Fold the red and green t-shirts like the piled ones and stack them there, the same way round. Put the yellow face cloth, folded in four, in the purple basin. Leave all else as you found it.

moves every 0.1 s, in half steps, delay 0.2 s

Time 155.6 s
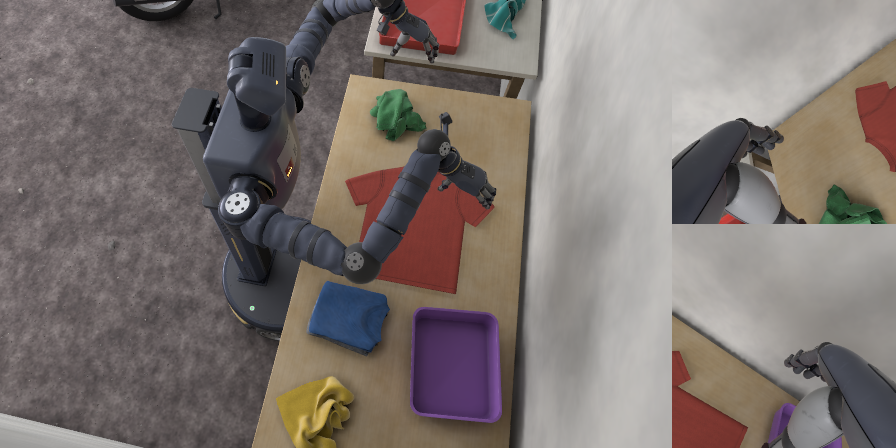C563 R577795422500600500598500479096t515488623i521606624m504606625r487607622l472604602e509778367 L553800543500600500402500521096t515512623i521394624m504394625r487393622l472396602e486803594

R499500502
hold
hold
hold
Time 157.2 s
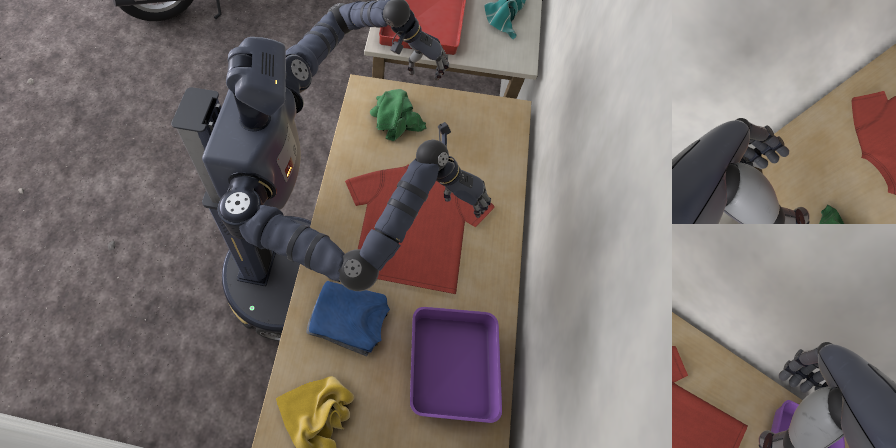C563 R577803419500600500598500479056t515511624i521582626m504583625r488583622l473584610e508782364 L563807529500600500402500521057t515489624i521418626m504418625r488417622l473416610e499805588

R498546483t500502500i500497500m500496500r500497500l500499500 L546540434t500498500i500503500m500503500r500503500l500501500
R501548482t501511498i500491499m500494499l500497500 L546544437499502497500t500492499i500506499m500504499r500503500
R503550483t500501500i500498500m500498500r500498500l500498500 L547546440t500499500i500502500m500502500r500502500l500500499
R505552484t500505500i500496500m500498500r500499500l500499500 L547548440t500494500i500504500m500502500r500501500l500501500
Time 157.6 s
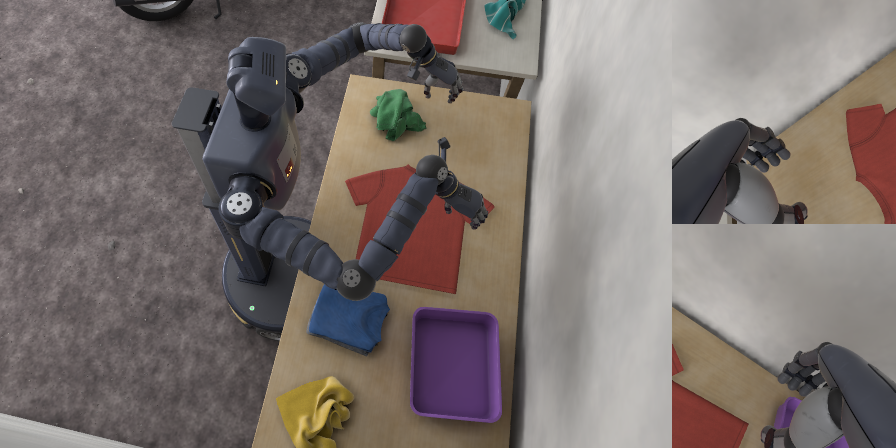C563 R578813416500600500598500478047t515516624i521578626m504578625r488578622l472580609e506788360 L574815514500600500402500521048t515485624i521422626m504422625r488422622l472420610e514813576

R503552483t499497500i500502500m500500501e489520484 L546548441500500500500t501485497i500509499m500506499l500501500
R501554482t500499500m500499500 L542550444t500498500i500501500m500501500
R501554482 L541550445t500505500i500497500
R503556483 L542550448m500498501
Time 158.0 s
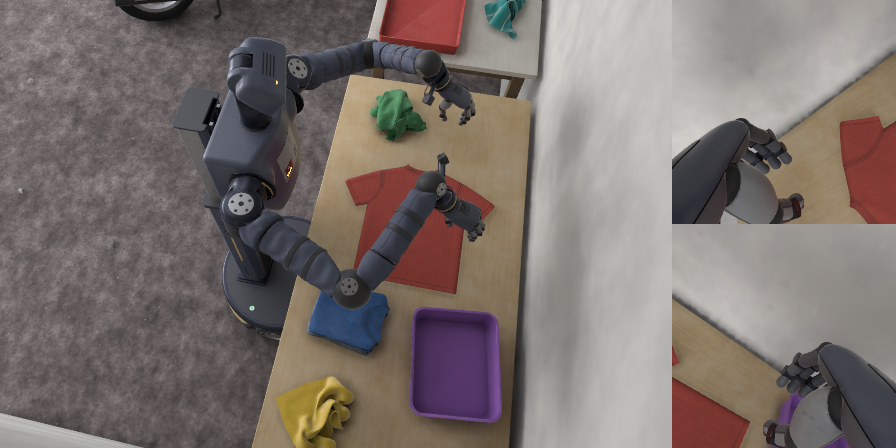C563 R579824412500600500598500478040t515520624i521574625m504576626r488576622l472578609e504794357 L584826501499600500402499522030t516473623i521430625m504426625r488424622l472422609e521819565

R503556483 L544554449
R503558483 L543556451
R504560481 L540556452e511528451
R503560483 L539556453
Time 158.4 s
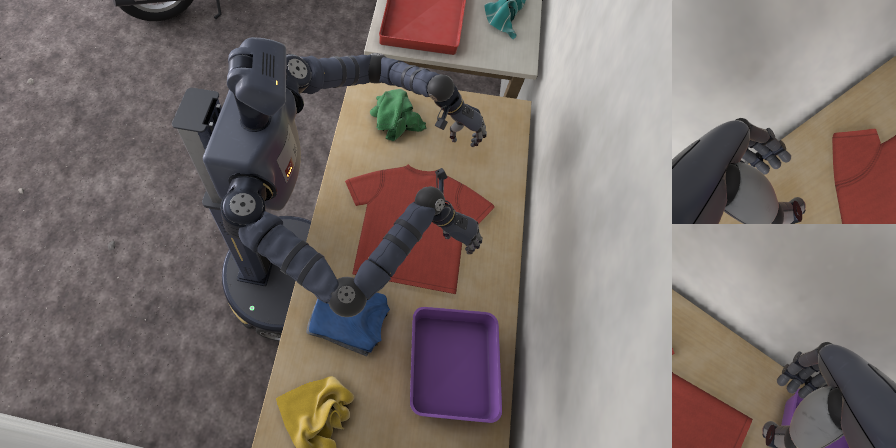C563 R579837408500600500598500478042t515519624i521576625m504575625r488576622l472578609e501800354 L593838490500600500402499522042t515482624i521425625m504425625r488424622l472422609e526825555

R503560483 L540558456
R501562482 L538560460
R501562482 L537560461
R503564483e489524496 L538562462
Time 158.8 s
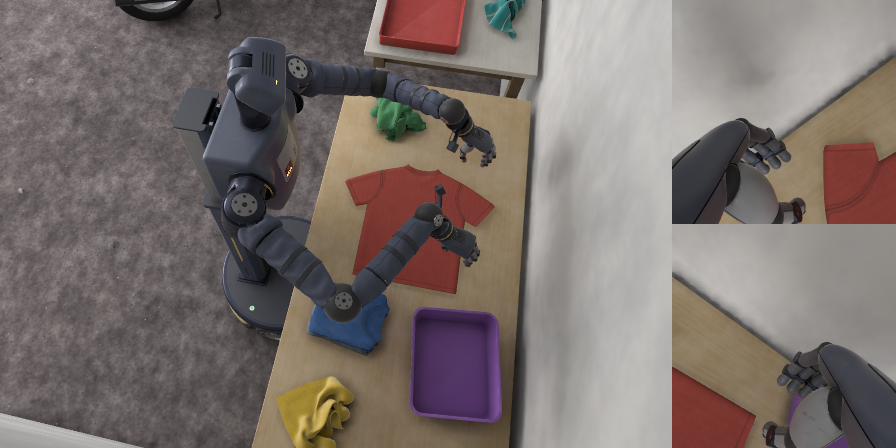C563 R580848405500600500598500478042t515519624i521576625m504575625r488576622l472578609e499806353 L601848481500600500402500522042t515482624i521425625m504425625r488424622l472422609e529829544

R503566483e490522497 L537566464
R504570481e489526498 L536570466
R504574481 L535574467
R503572483 L532572470
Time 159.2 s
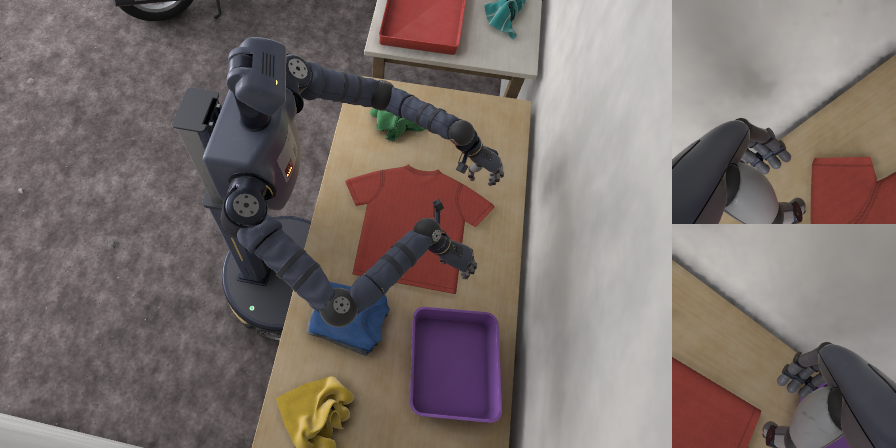C563 R581864401500600500598500478042t515519624i521576625m504575625r488576622l472578609e496812352 L610864471500600500402500522042t515482624i521425625m504425625r488424622l472422609e530833534

R502566485 L526568476
R503556488 L523558481
R502542492 L517542487
R500526496 L511526493
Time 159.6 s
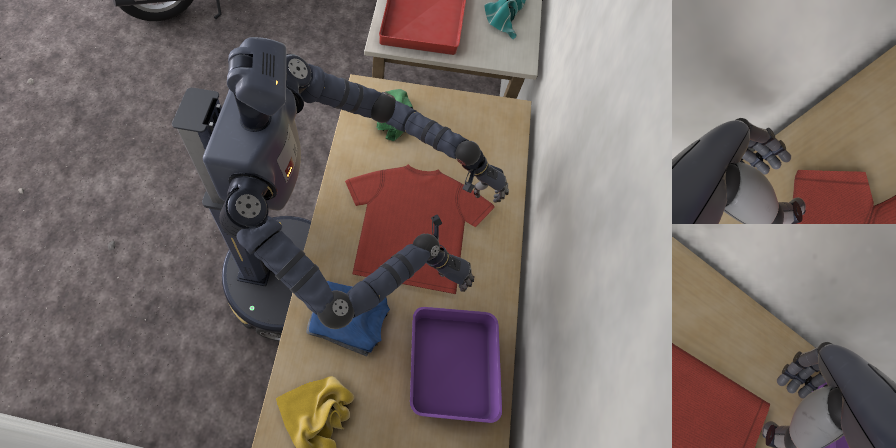C563 R581879397499600500598500478042t515519624i521576625m504575625r488576622l472578609e494819352 L617879465500600500402499522042t515482624i521425625m504425625r488424622l472422609e531835523

R499510497 L504512498
hold
hold
R500500500
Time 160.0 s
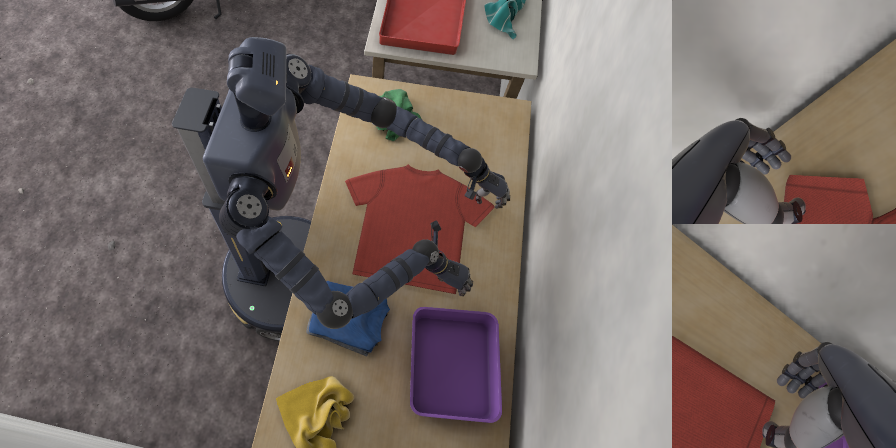C563 R582884396500600500598500478042t515519624i521576625m504575625r488576622l472578609e493822353 L619884463500600500402500522042t515482624i521425625m504425625r488424622l472422609e531835518

R500502500t500504500i500496500m500495500r500495500l500496500 L500502500t500495500i500505500m500505500r500505500l500504500
R500506500 L500506500
R502510501t500504500i500496500m500495500r500495500l500496500 L500512500i500505500m500505500r500505500l500504500
R502516501t500501500i500499500m500499500l500497500 L499516502500502500500i500501500m500501500l500503500
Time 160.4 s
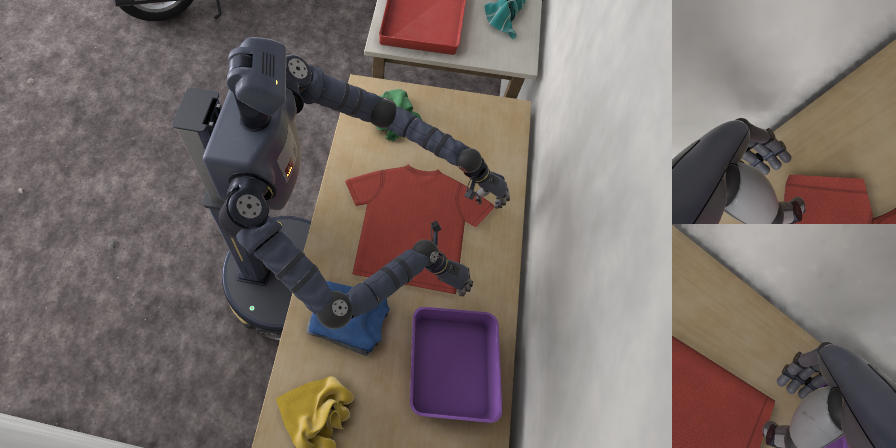C563 R582885396500600500598500478038t515520624i521574625m504573625r488573622l472576609e493822353 L619885463500600500402500522038t515480624i521427625m504427626r488427622l472424609e531835518

R502522501t501510498i500495499m500498499 L497522501t500491498i500505499m500503499
R503528499501502498500t500499500i500501500m500499500e503504506 L497526501t500501500i500501500m500501500
R502530501t500508498i500496499m500497499l500499500e504508509 L498528499t500494499i500504499m500503499
R504526500t499497501i500501501m500500501 L499526502t500503501i500498500m500499500
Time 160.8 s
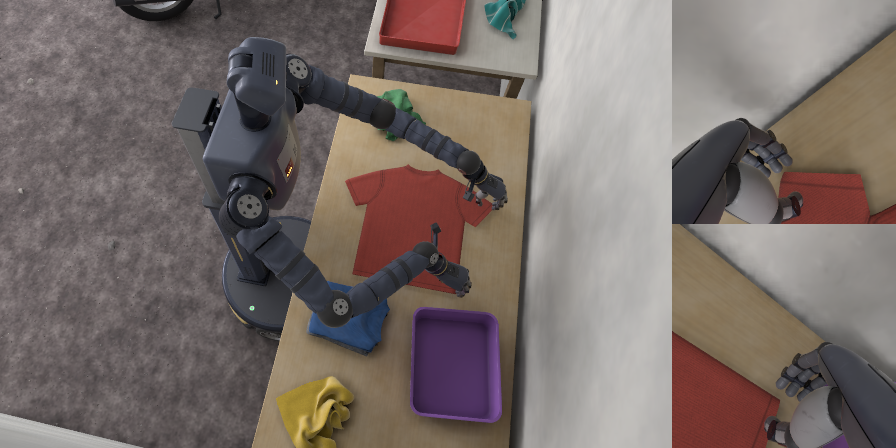C563 R582888396500600500598500478031t516524624i521571625m504570625r488570622l472573609e494823354 L618888464500600500403500523030t515476624i521431625m504430625r488430622l472427609e530836518

R502522501t500503500i500499500m500499500 L499522502
R502514501t500496502i500501501m500501501 L497516501i500498501
R500510500t500498501m500501500 L498510499
R500504500
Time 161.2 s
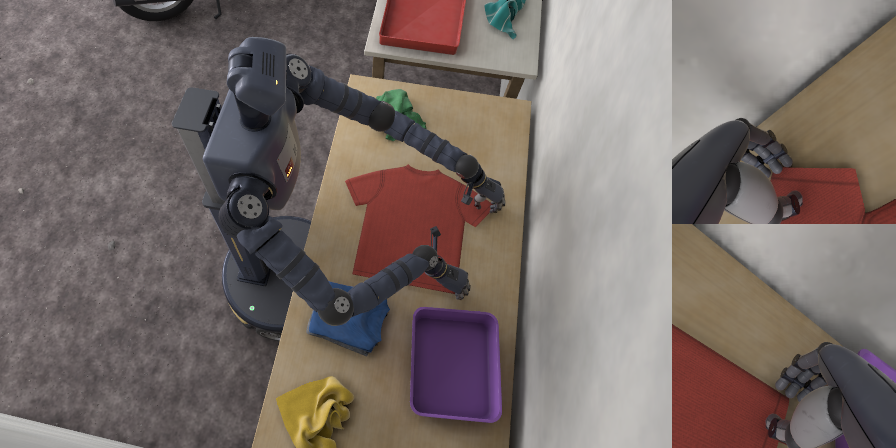C563 R583894396500600500597500477028t515527624i521569625m504569625r488570622l472572609e494825356 L618894464500600500403500523028t515474624i521431625m504431625r488430622l472428609e530837517

hold
hold
L500500500
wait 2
R500502500 L500504500
L500506500
L500506500
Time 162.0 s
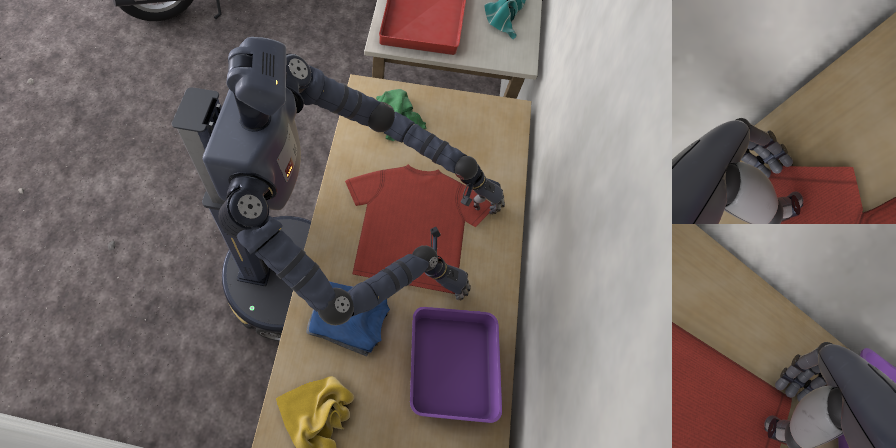C563 R583895396500600500597500477030t515525625i521570626m504569625r488570622l472572609e494826357 L618895464500600500403500523030t515475624i521431625m504431625r488430622l472428609e529838516

R500502500 L500506500
L497508501
R500504500 L499510502m500500501
hold
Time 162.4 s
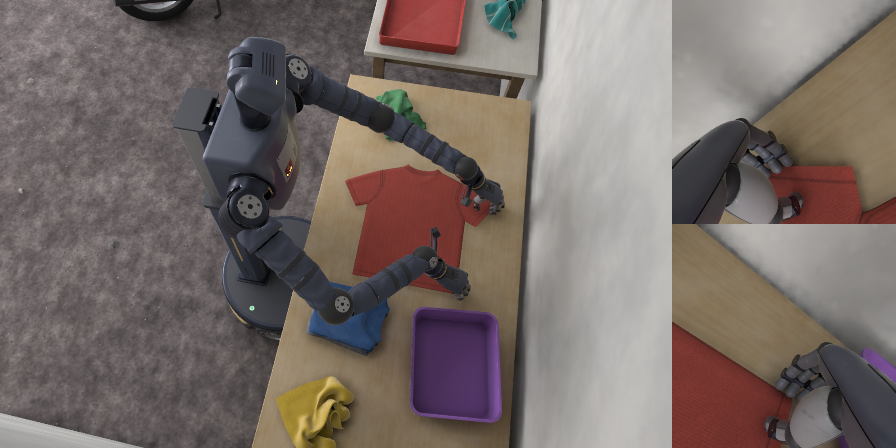C563 R583895396501600500597500477030t515525625i521570626m504569625r488570622l472572609e494826357 L618896464500600500403500523030t515476624i521431625m504431625r488430622l472428609e529838516

R500504500 Lt500500501
L499510502m500499501
hold
Rt500499500
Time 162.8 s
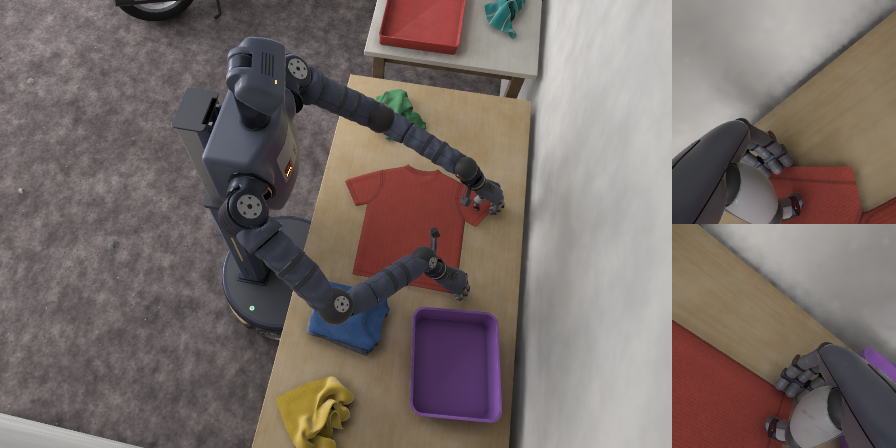C563 R583896396501600500597499477030t515525625i521570626m504569625r488570622l472572609e494826357 L618896464501600500403501523030t515476625i521431625m504431625r488430622l472428609e529838515

hold
hold
R502504501 Lm500498501
hold
R502506501t499498500
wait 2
R501506498 L499512502t500501500
R501508498t500499500
hold
R500508500t500499500 Lm499498500
Lt500501499
L499514502
Lt501501500
Lm500498501
